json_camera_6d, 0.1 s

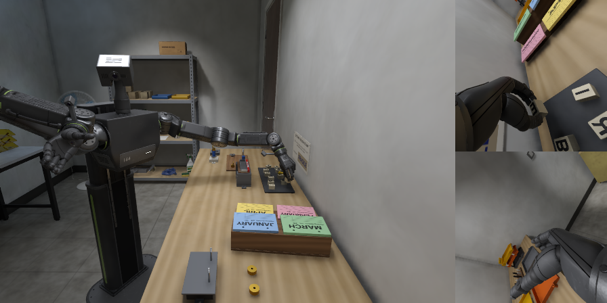R -351 -7 560, 77 17 -61, -59 57 -57, 81, tips 13 -10 103, 18 89 104, 3 90 105, -11 90 102, -24 88 86. L 302 131 1254, 28 89 35, -25 -29 92, 26, tips 13 -20 104, 20 -58 105, 6 -59 105, -9 -35 48, -18 -35 43. Base. Camera 566, 0 -96 -29
{"right": {"position": [-0.351, -0.007, 0.560], "rotation": [-0.251, -0.803, -0.541, -0.587, 0.571, -0.574], "gripper": 0.081, "thumb": [0.013, -0.010, 0.103], "index": [0.018, 0.089, 0.104], "middle": [0.003, 0.090, 0.105], "ring": [-0.011, 0.090, 0.102], "little": [-0.024, 0.088, 0.086]}, "left": {"position": [0.302, 0.131, 1.254], "rotation": [-0.927, 0.345, -0.145, -0.251, -0.286, 0.925], "gripper": 0.026, "thumb": [0.013, -0.020, 0.104], "index": [0.020, -0.058, 0.105], "middle": [0.006, -0.059, 0.105], "ring": [-0.009, -0.035, 0.048], "little": [-0.018, -0.035, 0.043]}, "base": [0.000, 0.000, 0.000]}

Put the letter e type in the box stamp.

{"right": {"position": [-0.351, -0.007, 0.560], "rotation": [-0.251, -0.803, -0.541, -0.587, 0.570, -0.574], "gripper": 0.081, "thumb": [0.013, -0.010, 0.103], "index": [0.018, 0.089, 0.104], "middle": [0.003, 0.090, 0.105], "ring": [-0.011, 0.090, 0.102], "little": [-0.024, 0.088, 0.086]}, "left": {"position": [0.301, 0.119, 1.252], "rotation": [-0.923, 0.354, -0.151, -0.259, -0.282, 0.924], "gripper": 0.011, "thumb": [0.014, -0.028, 0.102], "index": [0.019, -0.054, 0.104], "middle": [0.005, -0.055, 0.104], "ring": [-0.009, -0.035, 0.048], "little": [-0.018, -0.035, 0.043]}, "base": [0.000, 0.000, 0.000]}
